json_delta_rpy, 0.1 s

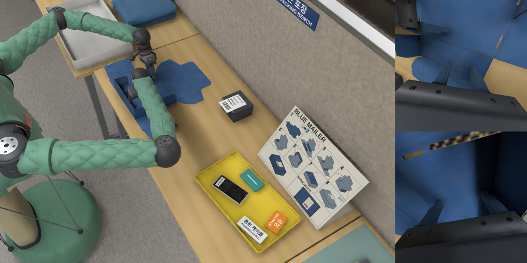R 664 55 17, -1 26 -97, -100 -4 0, 90. L 775 142 63, 2 -35 -94, -4 93 -35, 45. Base. Camera 285 -1200 1421, 30 53 -79, 87 -49 1

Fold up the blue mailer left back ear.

{"left": {"position": {"x": -0.8, "y": 12.7, "z": 3.5}, "rotation": {"roll": 3.8, "pitch": 0.2, "yaw": 0.0}}}
